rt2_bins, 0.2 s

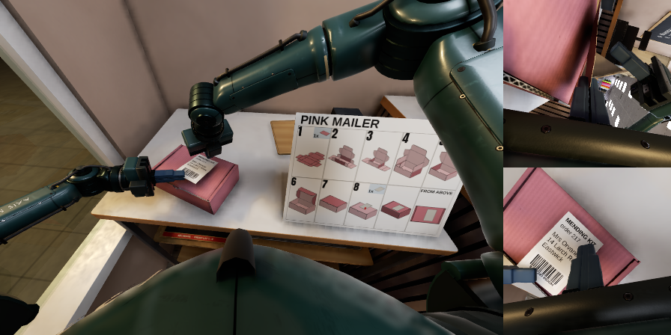R 486 97 132, 38 19 -90, 43 -90 0, 0. L 433 178 102, 20 -96 -20, 6 -19 98, 0. Base. Head -4 47. Camera 109 -5 466, 68 -4 -73, -6 -100 0

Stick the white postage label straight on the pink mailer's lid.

0 136 139 114 128 128 128 255 128 128 128 128 128 128 255 128 128 128 128 128
